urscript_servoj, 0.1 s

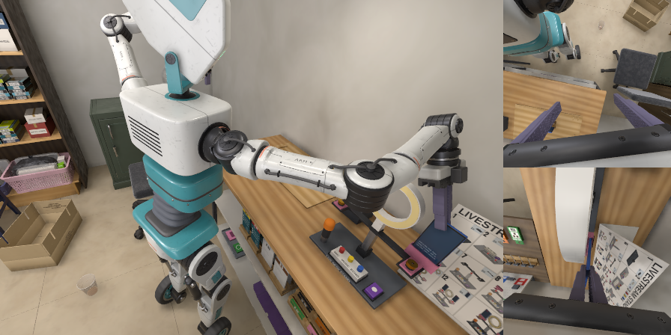R joints 121 81 -108 71 -117 107 -86, 351 -726 292, -17 -42 -89, 93 -37 0, 8. L joints -11 134 45 100 -40 104 -141, 339 282 472, 0 0 -100, 0 100 0, 128. Torso joints 400. Base. Camera -313 -591 720, 65 52 -56, 66 -75 6
servoj([2.1091, 1.4115, -1.8888, 1.2396, -2.0453, 1.8665, -1.5031]) # right
rq_move(239) # right
servoj([-0.1922, 2.3471, 0.7850, 1.7430, -0.7060, 1.8095, -2.4624]) # left
rq_move(0) # left
set_torso([0.400])
set_base([0.000, 0.000, 0.0000])

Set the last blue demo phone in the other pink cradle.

servoj([2.1073, 1.4132, -1.8858, 1.2200, -2.0331, 1.8564, -1.5280]) # right
rq_move(254) # right
set_base([0.000, 0.000, -0.0003])
